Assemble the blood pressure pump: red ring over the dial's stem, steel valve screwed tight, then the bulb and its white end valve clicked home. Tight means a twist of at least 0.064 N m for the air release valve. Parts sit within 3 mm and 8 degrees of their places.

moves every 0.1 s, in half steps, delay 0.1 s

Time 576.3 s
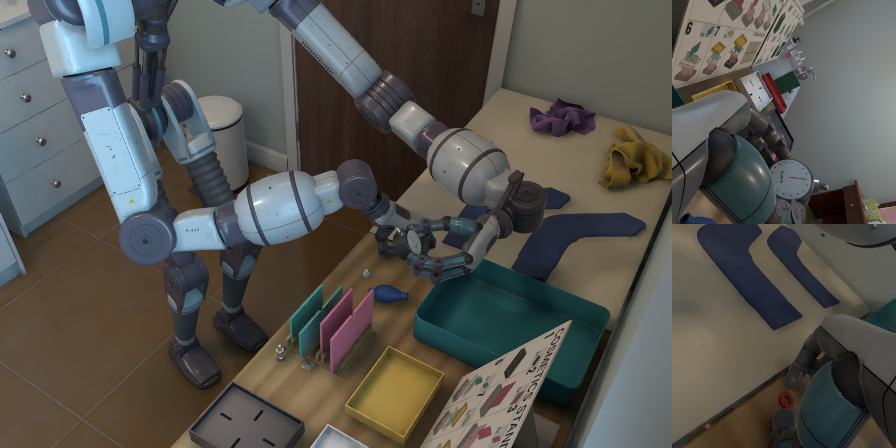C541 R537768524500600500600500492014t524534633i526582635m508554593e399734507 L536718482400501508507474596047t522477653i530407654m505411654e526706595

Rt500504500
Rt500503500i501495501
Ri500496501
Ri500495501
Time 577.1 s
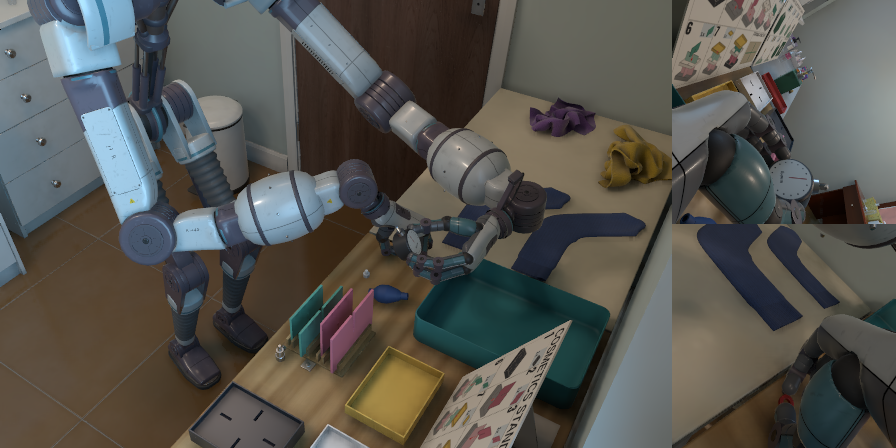C541 R537768524500600500600500492003t524540633i527572635m508554593e399734507 L536718482400501508507474596047t522477653i530407654m505411654e526706595

Rt501502498i501497498m500500496
hold
R498498501t501504499i501496499m500500496
R498490501m500500496
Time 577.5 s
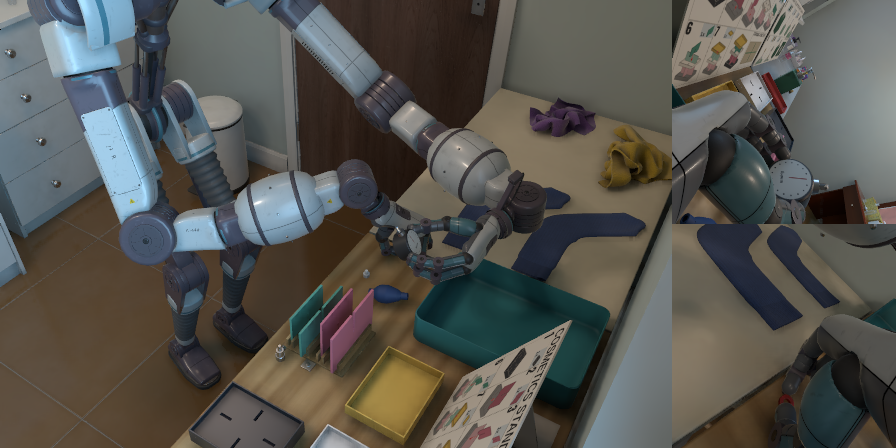C541 R537768524500600500600500492003t524540633i527572635m508554589e399734507 L536718482400501508507474596047t522477653i530407654m505411654e526706595

R498480501
R500474500m500500496
R494466496499506498500
R486452493499518494500m501500496
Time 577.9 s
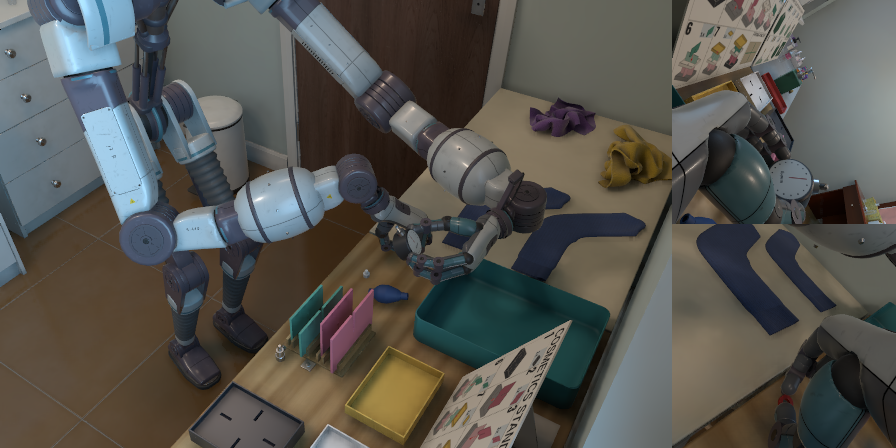C541 R536764524500600500600500492003t524540633i527572636m508555585e400733507 L536718482400501508507474596047t522477653i530407654m505411654e526706595

R469440485499536487500
R450432477497554484500e453518517
R440430470497564479500e448516510
R440428464500566476500e454510505 L500498500
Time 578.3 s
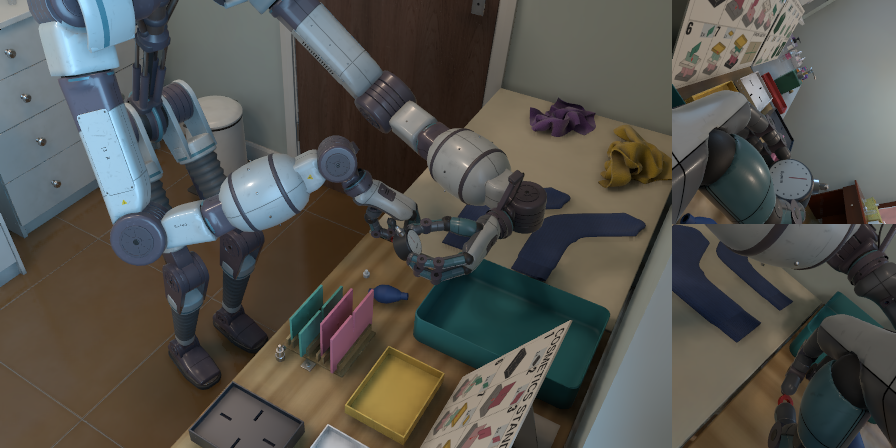C541 R529751521510599498593490464003t524540633i527572636m509554581e393736510 L536718482400501508507474596047t522477653i530407654m505411654e526706595

R443430462505566476500e466510511
R450426457505568476500e483504506
R460426455507568477500e501502506
R469426450511566475500e515506524
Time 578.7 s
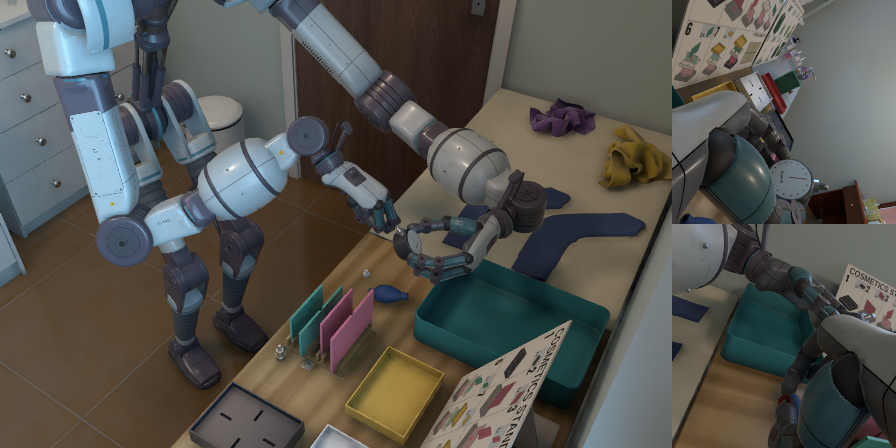C541 R519736512526596494562478425003t524540633i527572636m509554581e385738511 L536718482400501508507474596047t522477653i530407654m505411654e526706595

R478426446513564475500e531510545
R485426443514564474500e547510556
R496424443518562472500e564504554
R506428440520562471500e578496552
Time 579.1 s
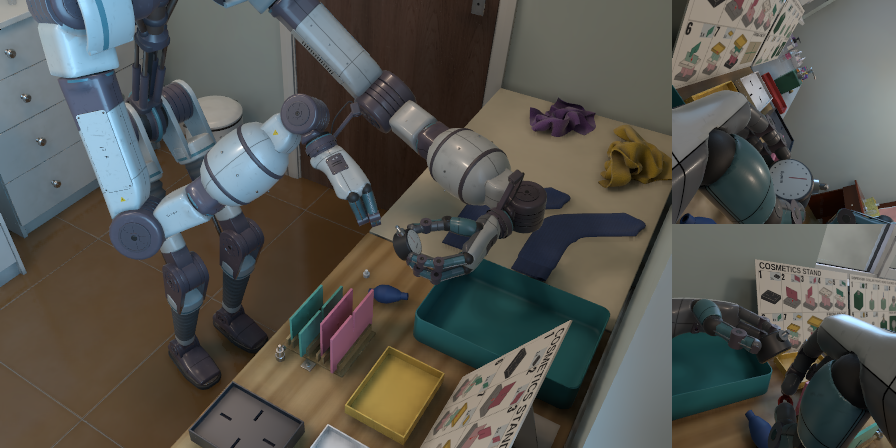C541 R515719501541590489519480404003t524540633i527572636m509554581e390740519 L536718482400501508507474596047t522477653i530407654m505411654e526706595

R516434438523560472500e587488542
R523442439523556474500e584474497
R526464451517542479500e559468456
R528496465507522490500e526476451
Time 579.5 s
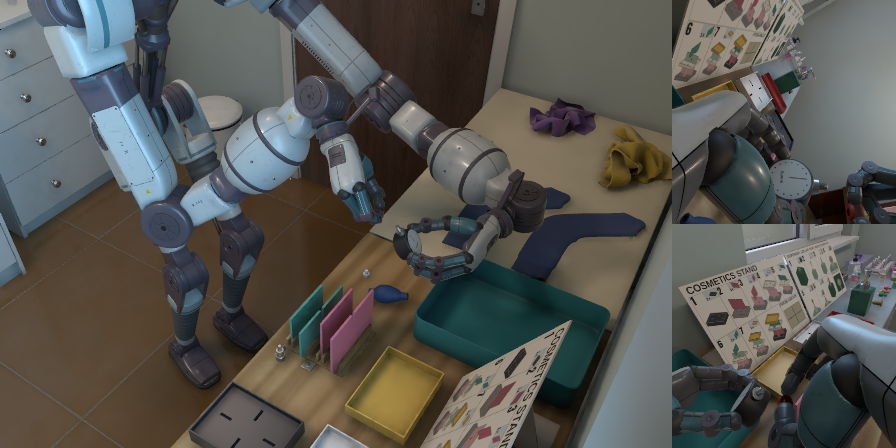C541 R519706488554583486477498403003t524540633i527572636m509554581e406738526 L536718482400501508507475596047t522477653i530407654m505411654e526706595

R520516482e506490475
R511510495e501498493 Lt506462489
R503502501
hold
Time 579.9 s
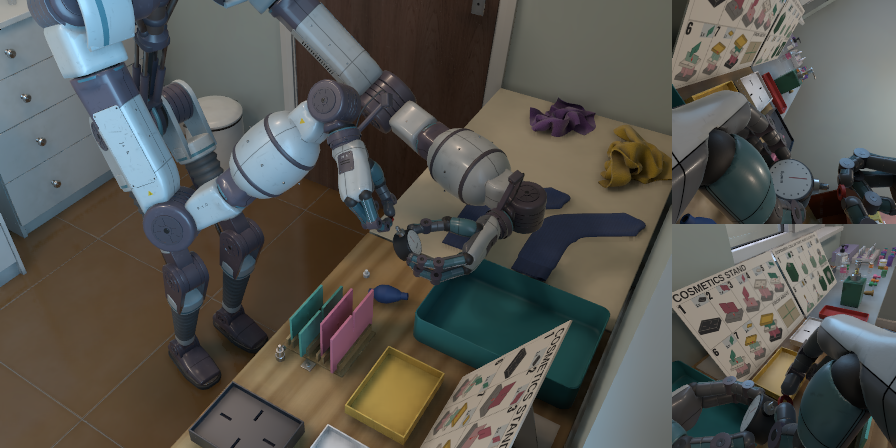C541 R523708485555582484472500404003t524540633i527572636m509554581e410734520 L536718482400501508507474596047t522477653i530407654m505411654e526706595

hold
R505502496
R510502493
R514504492
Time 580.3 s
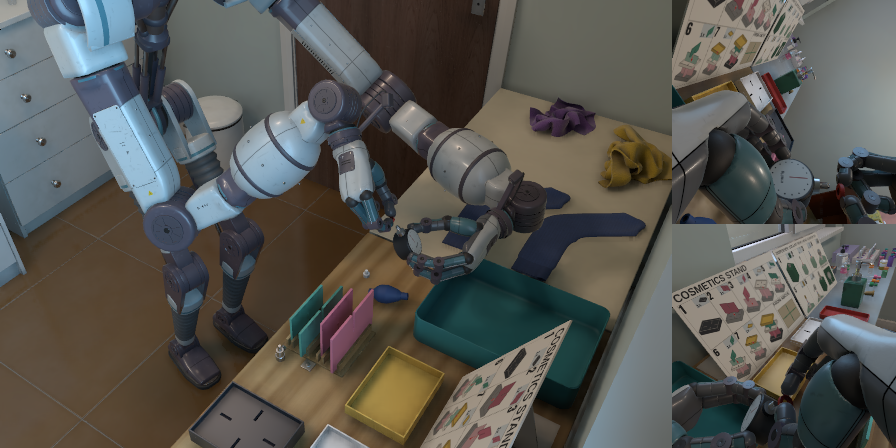C541 R524708484555582484472500404003t524540633i527572636m509554581e410734520 L536718482400501508507474596047t523477653i530407654m505411654e526706595

R513508494
hold
Lt503461489m501511497
hold
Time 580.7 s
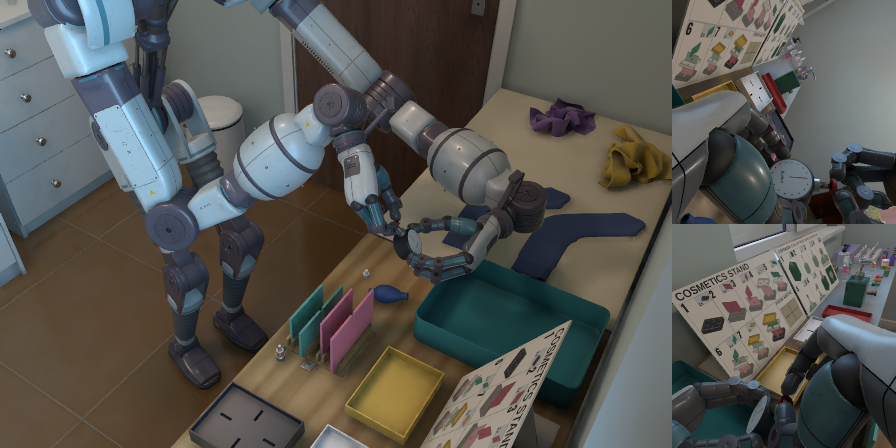C541 R526709483555582484472500404003t524540633i527572636m509554581e411734520 L536718482400501508507474596047t523477653i530407654m505411654e526706595

hold
R502500499
hold
R505506498
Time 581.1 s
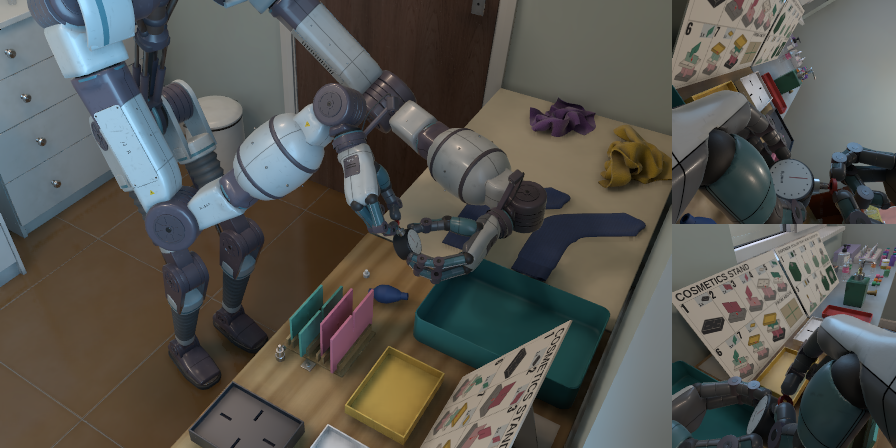C541 R526709483555582484472500404003t524540633i527572636m509554581e411734520 L536718482400501508507474596047t523477653i530407654m506411654e526706595

R507510497
R505508498
hold
hold
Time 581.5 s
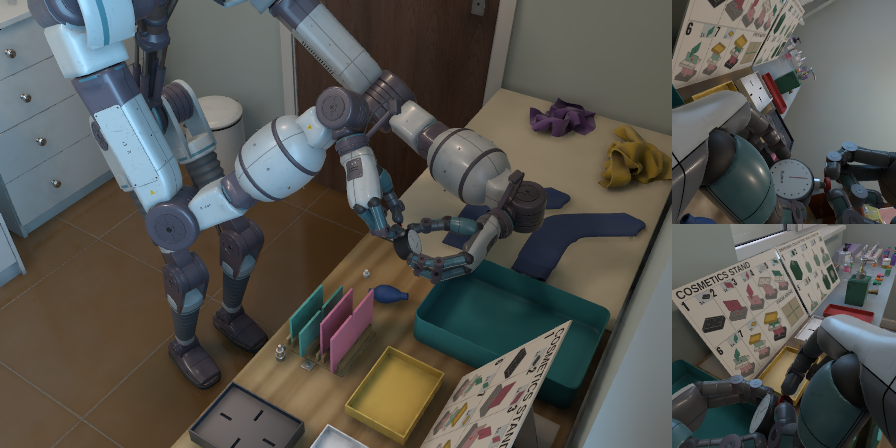C541 R527710483555582484472500404003t524540633i527572636m509554581e411734520 L536718482400501508507474596047t523477653i530407654m506411654e526706595

R503504501
R506510499
hold
hold
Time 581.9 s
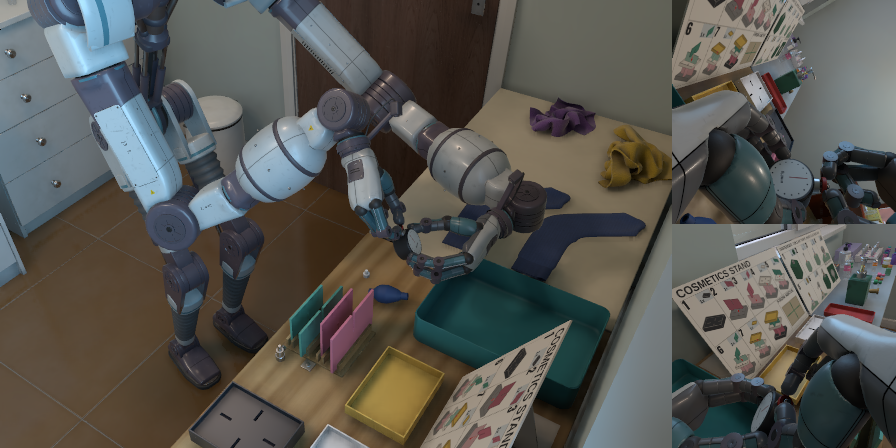C541 R528712483555582484472500404003t524540633i527572636m509554581e411734520 L536718482400501508507474596047t523477653i530407654m506411654e526706595

hold
Rt501503499i500497498
Rt500501500i500499500
Rt500499500i500501500
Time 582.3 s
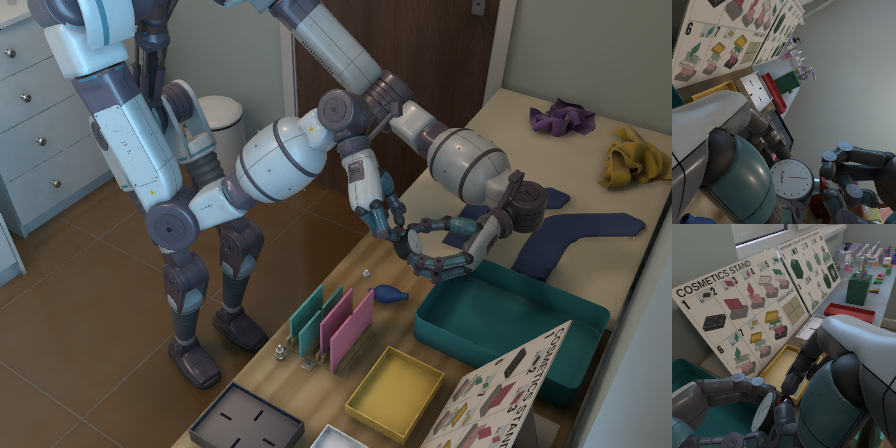C541 R528712483555582484472500404003t525540633i527572635m509554581e411734520 L536718482400501508507474596047t523477653i530407654m506411654e526706595

hold
Rt500499500i500502500
Rt500496500i499506500m500500505
Rt500495500i499508500m499500507
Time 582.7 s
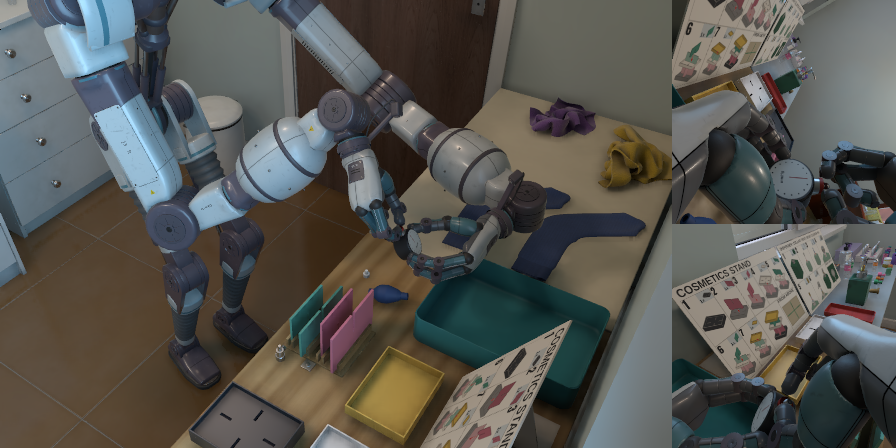C541 R528712483555582484472500404005t525539633i527574636m509554581e411734520 L536718482400501508507474596047t523477653i530407654m506411654e526706595

Rt500496500m499500508
Rt500499500m499500506 Lt502462489m501512496
Rm500500504
R498498501
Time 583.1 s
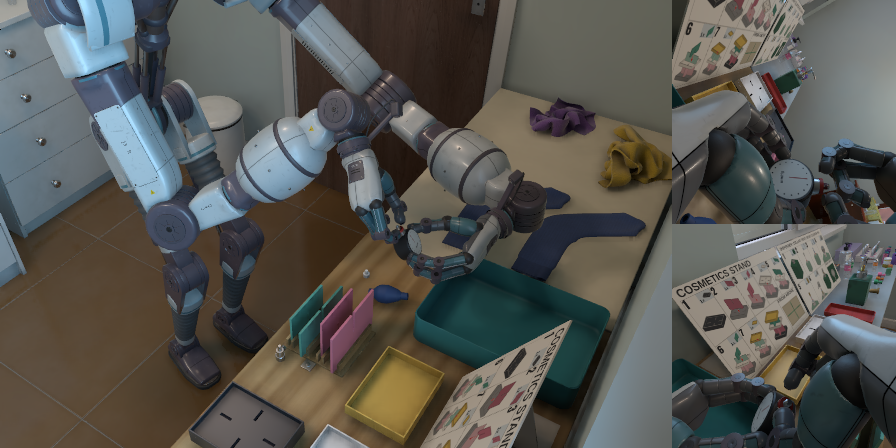C541 R528712483555582484472500404012t524535633i526581636m508554591e411734520 L536718482400501508507474596047t522477653i530407654m506411654e526706595

R493490503m500500501
R487480506m500500501
R483472506e500498491
R478470505e501496488
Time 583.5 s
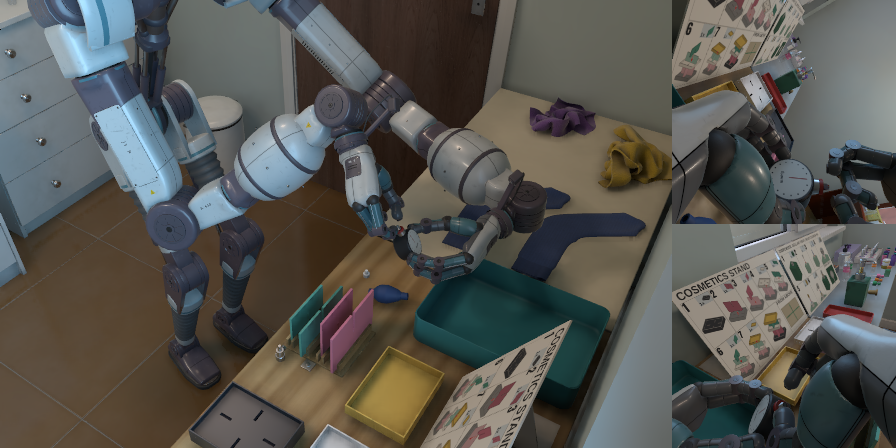C541 R526709484555582484472500404012t524535633i526581636m508554592e411734520 L536718482400501508507474596047t522477653i530407654m506411654e526706595

R475462507e502496490
R471458509e506496493
R479470507
R493490503
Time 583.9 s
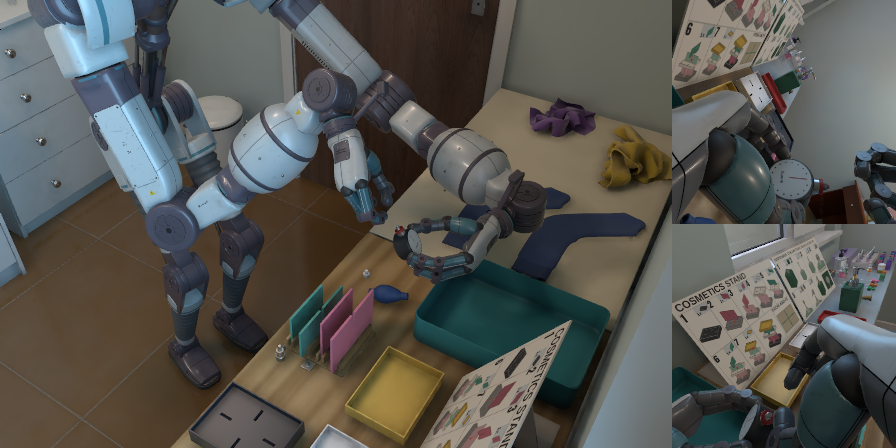C541 R520701485555582484472500404012t524535633i526581636m508554593e412733518 L536718482400501508507474596047t522477653i530407654m506411654e526706595

hold
hold
hold
hold
Rt500500501i499501502m500500501
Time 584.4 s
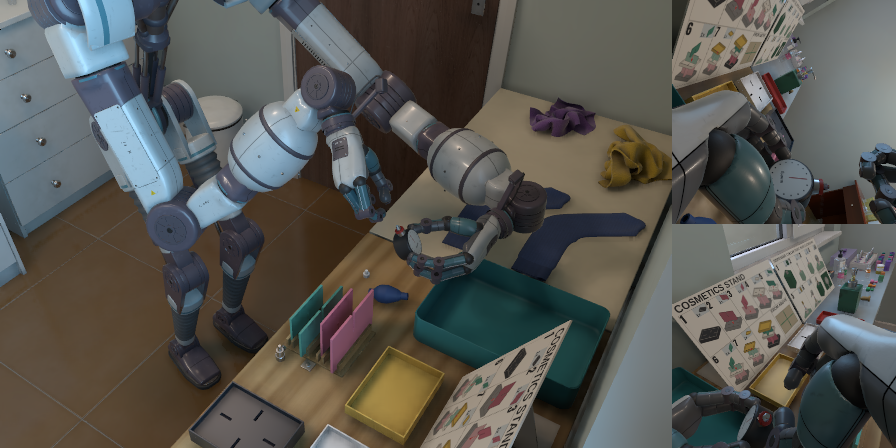C541 R520700485555582484472500404012t524535633i526581636m508554593e412733518 L536718482400501508507474596047t522477653i530407654m506411654e526706595

Rt500493509i499511512m499502514 Lt504461489
Rt500477519i501529519m498512538
Rt501464518i503540514m499547555
Rt499463509i507533505m501571544
Rt498475500i507517499m502552520
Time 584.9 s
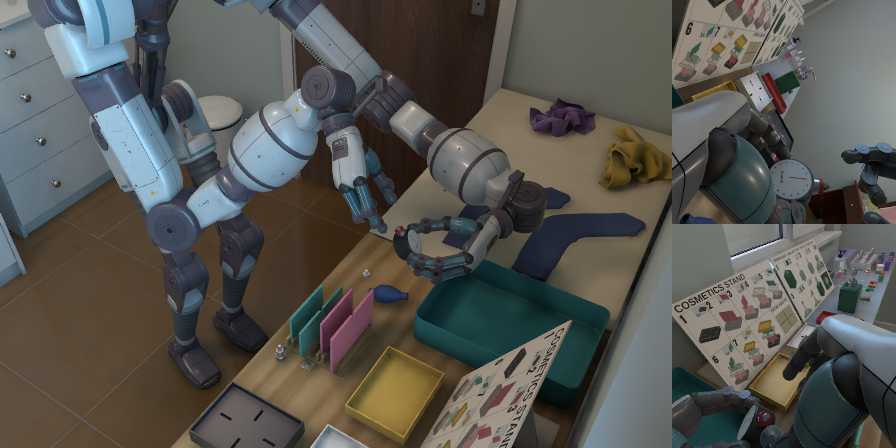C541 R520700485555582484472500404057t525513652i526612655m506569634e412733518 L536718482400501508507474596047t522477653i530407654m506411654e526706595

Rt497488498i505506499m502529502
Rt498494498m501513499
Ri501501500
hold
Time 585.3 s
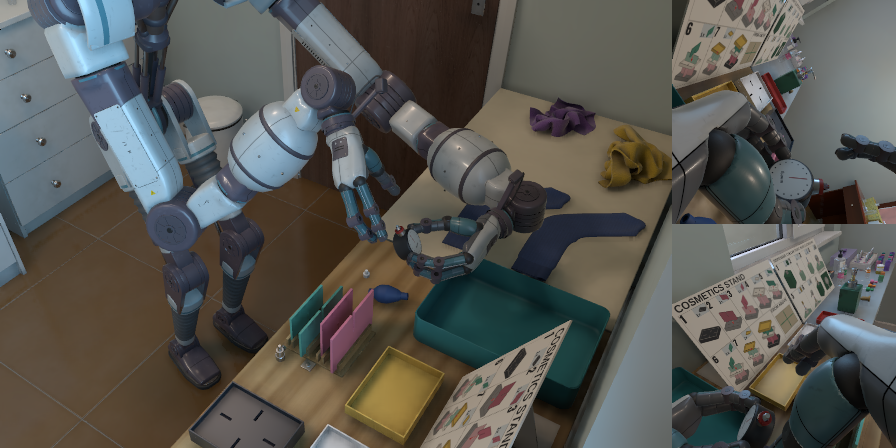C541 R520700485555582484472500404119t522487652i533629654m509626654e412733518 L536718482400501508507474596047t522477653i530407654m506411654e526706595

Rm500501500
hold
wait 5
R463508477495490509500t500508502i500498501m500498501
R428518453489478520500t500511502i500495501m500494501e421506441
